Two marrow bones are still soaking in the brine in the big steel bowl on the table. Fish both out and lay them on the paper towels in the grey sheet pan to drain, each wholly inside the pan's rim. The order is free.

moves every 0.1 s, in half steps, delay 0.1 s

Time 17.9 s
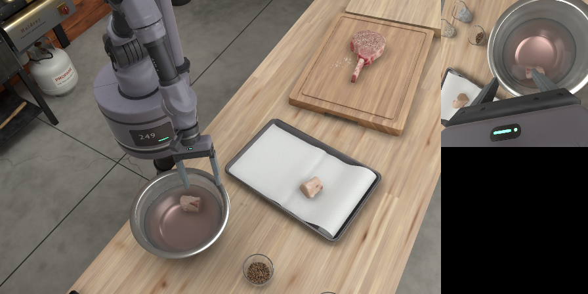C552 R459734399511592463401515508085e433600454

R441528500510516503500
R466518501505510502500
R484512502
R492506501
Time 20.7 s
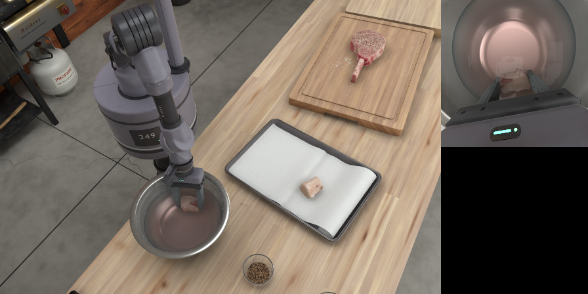C552 R450762397500596473402505519064e440619434

hold
hold
hold
hold
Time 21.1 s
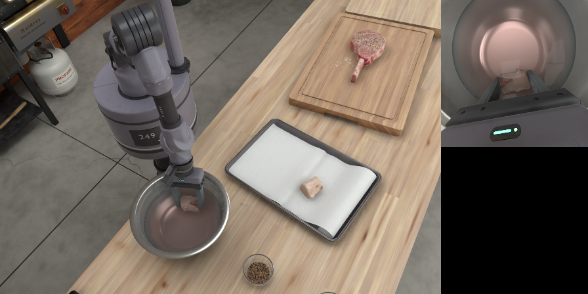C552 R450762397500596473402505519064e440619434

R500488500
R501474502499498498500
R498450507497498497500
R496430508495500498500
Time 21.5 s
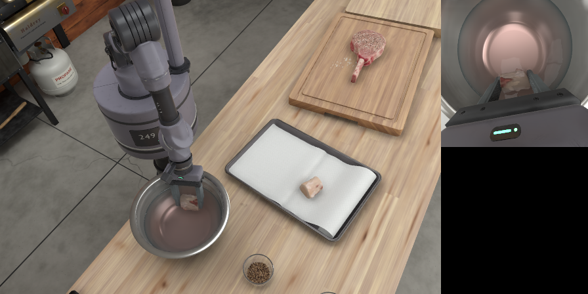C552 R450756397501596471402507518064e438614437

R497422510494500496500
R499424509494498496500
R499442504494498496500
R501466502
